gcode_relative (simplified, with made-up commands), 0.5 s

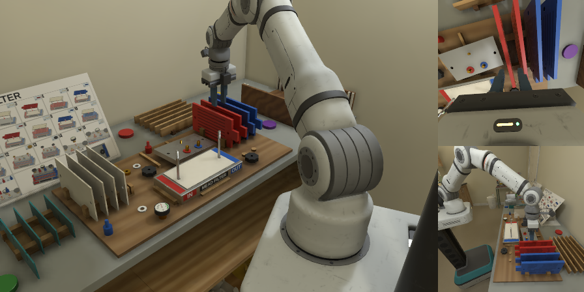R 488 -550 175, 2 -7 -100, -51 -86 5, 28. Base. Camera 55 580 703, 31 -81 -50, -93 -36 1

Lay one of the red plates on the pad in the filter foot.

G91 G1 X23.3 Y-13.9 Z-11.3 A3.6 B1.3 C6.5 S28.3
